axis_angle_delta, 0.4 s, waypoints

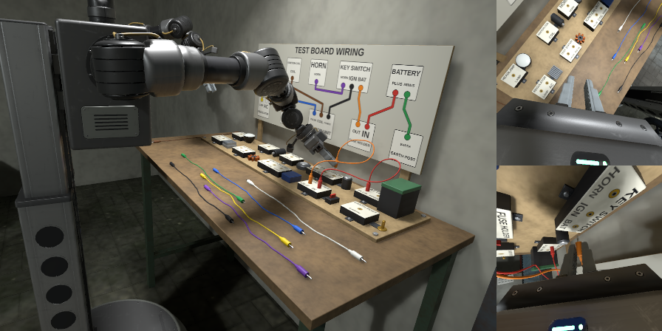R 746 -141 88, 60 -47 -65, 62 79 0, 11. L 465 347 273, 26 -46 -85, -87 -50 0, 21. Base. Camera 12 -940 415, 43 84 -33, 90 -43 6

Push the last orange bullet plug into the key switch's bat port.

right position: 0.0 0.0 -0.7; rotation: -0.65 0.58 0.49 0.1; gripper: 0.0
left position: 0.0 0.0 0.0
base: 0.0 0.0 0.0
